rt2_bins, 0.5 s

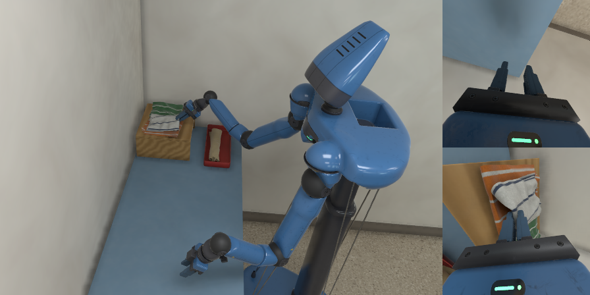R 656 -587 1053, 74 0 -67, 67 0 74, 10. L 526 352 985, 53 -12 -84, 0 99 -14, 35. Base. Camera 472 1289 2245, -3 -81 -59, -100 -3 9

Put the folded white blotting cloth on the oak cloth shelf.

0 122 128 124 128 128 128 236 128 128 128 128 128 128 159 128 128 128
